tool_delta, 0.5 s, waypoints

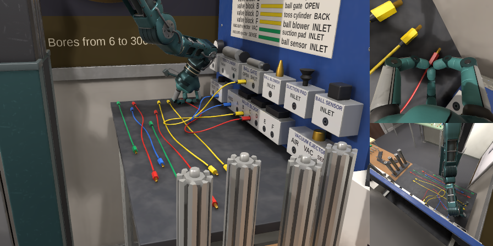R 5 370 1299, -7 85 52, 80 -26 54, 8, tips 0 -14 136, 11 7 135, -9 5 136. Base. Camera 375, 0 34 94, 100 -1 0

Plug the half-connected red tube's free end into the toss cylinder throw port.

R519510466500500500492t500506496i494496497m507496494 B500500500
